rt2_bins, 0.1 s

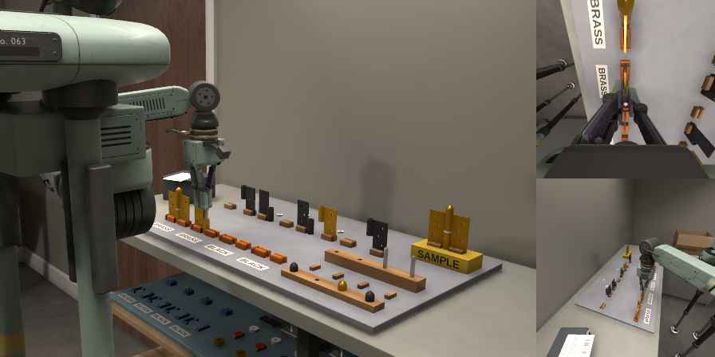R 586 167 93, 0 0 -100, 99 -10 0, 7. Base. Camera -294 -798 425, 74 64 -21, 66 -75 2

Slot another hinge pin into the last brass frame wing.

0 128 128 125 128 128 128 255 128 128 128
